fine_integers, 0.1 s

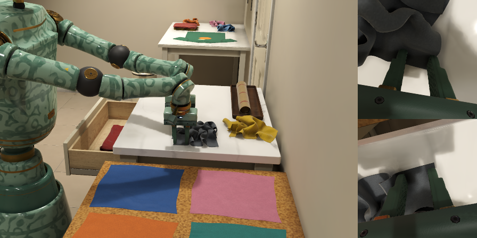R 644 -61 845, 1 15 -99, -100 -1 -1, 30. L 628 60 845, 1 -14 -99, -100 -1 -1, 30. Base. Camera 755 -1349 1461, -9 92 -38, 99 10 2
64364,-6143,84489,-21487,21316,1445,2996,62812,6037,84464,21615,-21481,1553,2973,0,0,0

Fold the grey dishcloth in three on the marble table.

64400,-6157,84131,-21482,21317,1447,2598,62865,6039,84104,21620,-21453,1542,2574,-3,-13,1
